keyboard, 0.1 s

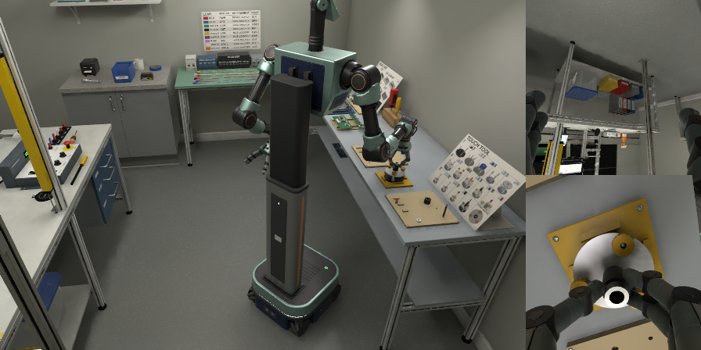R 692 1017 1684, -4 100 1, -99 -4 16, 17, tips 0 -17 145, 12 17 147, -12 17 146. L -50 1083 1784, -59 65 -48, 63 0 -78, 126, tips 0 75 145, 12 -74 147, -12 -74 147. Base. Camera 1964, 0 54 84, 100 1 0

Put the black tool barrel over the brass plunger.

R> e12 x15
